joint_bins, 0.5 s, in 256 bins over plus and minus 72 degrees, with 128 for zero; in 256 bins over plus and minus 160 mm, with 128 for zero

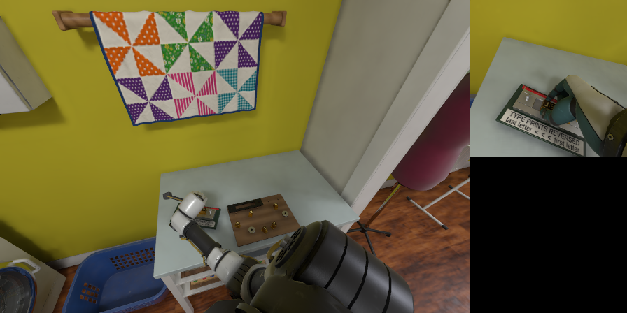R joints 13 4 78 -23 -60 71, 533 -322 53, 25 15 -96, 52 -86 0, 7, tips 16 31 125, 15 62 126, 6 45 62, -10 43 56, -22 42 51. Torso joints 456. Base. Head -50 39. Camera 47 -69 771, 51 -59 -63, -76 -65 0

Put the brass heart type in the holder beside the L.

125 134 147 143 117 107 55 128 122 128 128 135 128 128 128 133 128 127 134 128 126 133 128 128 128 128 128 128
